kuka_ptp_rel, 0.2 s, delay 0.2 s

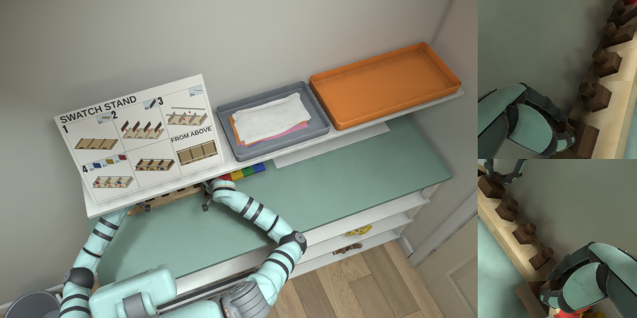R joints 42 54 -19 110 68 -85 54, 584 -255 85, 13 3 -99, 97 21 13, 12, tips 13 27 105, 18 52 105, 3 51 106. L joints 72 16 -37 70 54 -77 41, 667 -26 67, 12 -3 -99, -86 50 -12, 11, tips 14 -26 104, 17 -51 105, 4 -49 105. Torso joints 173. Base. Camera -145 -182 1449, 51 -14 -85, -33 -94 -4

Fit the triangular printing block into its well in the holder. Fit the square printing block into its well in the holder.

R: GRIP(0.0)
L: PTP_REL {A1 -0.26, A2 -0.11, A3 -0.15, A4 -0.26, A5 -0.38, A6 0.57, A7 -0.23}
L: GRIP(0.0)
